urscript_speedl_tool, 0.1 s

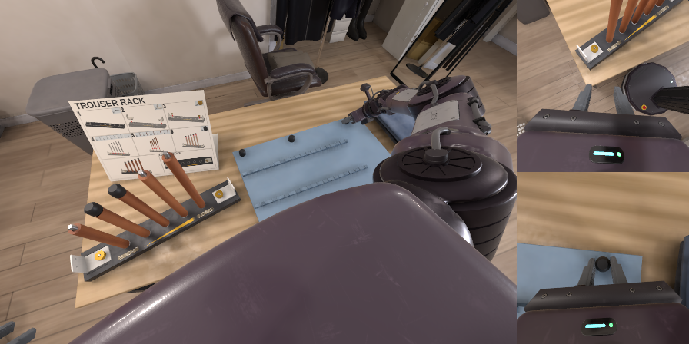R 408 666 659, -26 87 43, 85 0 52, 27. L -483 501 -84, 11 87 49, 98 0 -21, 41. Base. Head -33 60. Camera 693, 0 87 50, 100 0 0

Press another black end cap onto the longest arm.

speedl(in_tool([0.000, 0.000, 0.000, 0.00, 0.00, 0.00]), a=5) # right
rq_move(252) # right
speedl(in_tool([0.000, 0.000, 0.000, 0.00, 0.00, 0.00]), a=5) # left
rq_move(160) # left
set_base([0.000, 0.000, 0.00])
set_head([0.00, 0.00])
